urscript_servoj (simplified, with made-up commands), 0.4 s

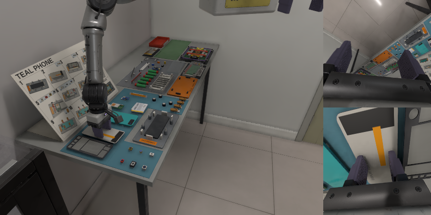R joints 57 78 -121 74 109 -27 113, 264 -662 822, 1 0 -100, 80 -59 0, 44. L joints 99 8 -82 96 100 -99 90, 444 -66 1290, 0 0 -100, 0 -100 0, 94. Torso joints 491. Base. Camera 1007 -599 1413, -80 20 -56, 24 97 0
right: servoj([0.9916, 1.3672, -2.1175, 1.2887, 1.8941, -0.4726, 1.9656])
right: rq_move(136)
left: servoj([1.7209, 0.1376, -1.4243, 1.6766, 1.7385, -1.7192, 1.5625])
left: rq_move(0)
set_torso([0.491])
set_base([0.000, 0.000, 0.0000])

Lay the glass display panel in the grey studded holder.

right: servoj([1.0035, 1.3827, -2.1254, 1.3197, 1.8531, -0.4683, 2.0038])
right: rq_move(33)
left: servoj([1.7216, 0.1369, -1.4238, 1.6753, 1.7388, -1.7195, 1.5620])
set_base([0.000, 0.000, -0.0001])
